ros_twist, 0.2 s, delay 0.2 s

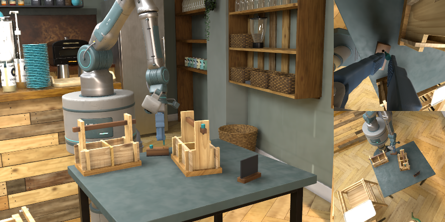R 352 281 75, 27 1 -96, 96 -3 27, 13. Base. Camera 1869 233 481, -98 5 -19, 6 100 -3

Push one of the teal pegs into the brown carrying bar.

twist: {linear: {x: 0.168, y: -0.015, z: 0.150}, angular: {x: 0.32, y: -0.14, z: 0.26}}
gripper: {position: 0.006}
cmd_vel: {linear: {x: 0.000, y: 0.000}, angular: {z: 0.00}}
